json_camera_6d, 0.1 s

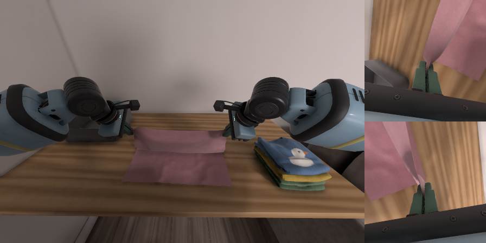R 165 43 456, -14 46 88, 8 -88 47, 2. L -202 38 468, 12 46 88, 6 88 -47, 3. Base. Head 0 30. Camera 1180, 0 -87 -50
{"right": {"position": [0.165, 0.043, 0.456], "rotation": [-0.988, -0.130, -0.085, 0.075, -0.880, 0.469], "gripper": 0.002}, "left": {"position": [-0.202, 0.038, 0.468], "rotation": [0.991, -0.106, -0.083, 0.055, 0.882, -0.467], "gripper": 0.003}, "base": [0.000, 0.000, 0.000], "head": [0.000, 0.523]}

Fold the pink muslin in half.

{"right": {"position": [0.163, 0.066, 0.447], "rotation": [-0.988, -0.129, -0.086, 0.073, -0.879, 0.471], "gripper": 0.000}, "left": {"position": [-0.202, 0.060, 0.460], "rotation": [0.991, -0.105, -0.084, 0.053, 0.881, -0.471], "gripper": 0.000}, "base": [0.000, 0.000, 0.000], "head": [0.000, 0.523]}
